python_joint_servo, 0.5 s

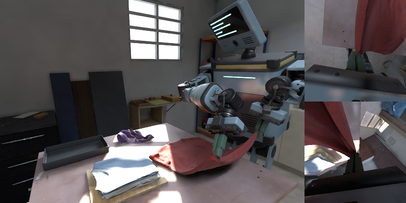R joints 91 -11 -85 70 37 -72 -89, 557 189 1054, 68 24 -70, -4 95 30, 3. L joints 86 61 -71 144 91 -88 82, 276 191 1048, 1 -20 -98, -1 -98 20, 4. Torso joints 500. Base. Camera 976 456 1330, -53 -82 -22, -83 55 -2
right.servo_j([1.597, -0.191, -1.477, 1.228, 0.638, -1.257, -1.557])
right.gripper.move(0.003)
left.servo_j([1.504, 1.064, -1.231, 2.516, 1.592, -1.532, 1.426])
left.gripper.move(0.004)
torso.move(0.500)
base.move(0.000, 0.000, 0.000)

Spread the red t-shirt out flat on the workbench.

right.servo_j([1.705, -0.148, -1.386, 1.300, 0.714, -1.308, -1.629])
right.gripper.move(0.005)
left.servo_j([1.749, 0.931, -1.156, 2.463, 1.830, -1.727, 1.550])
left.gripper.move(0.001)
